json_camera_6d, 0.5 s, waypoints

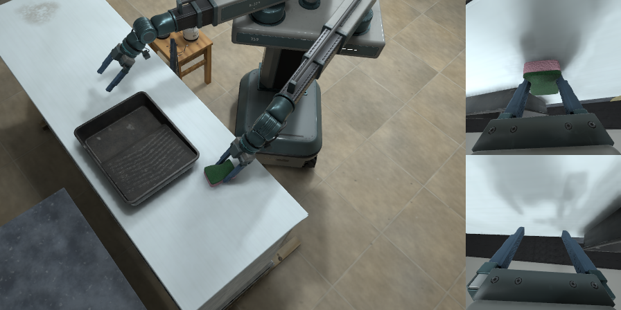R -459 -272 1325, -69 61 39, 48 79 -39, 80. L -33 55 1219, -56 59 58, 43 81 -40, 51. Camera 1921, 6 -47 -88
{"right": {"position": [-0.459, -0.272, 1.325], "rotation": [0.542, 0.085, 0.836, 0.477, 0.788, -0.389], "gripper": 0.080}, "left": {"position": [-0.033, 0.055, 1.219], "rotation": [0.706, -0.028, 0.707, 0.431, 0.810, -0.398], "gripper": 0.051}}

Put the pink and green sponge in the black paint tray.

{"right": {"position": [-0.459, -0.272, 1.325], "rotation": [0.543, 0.083, 0.835, 0.477, 0.788, -0.389], "gripper": 0.080}, "left": {"position": [-0.040, 0.107, 1.192], "rotation": [0.711, -0.033, 0.703, 0.430, 0.811, -0.397], "gripper": 0.049}}
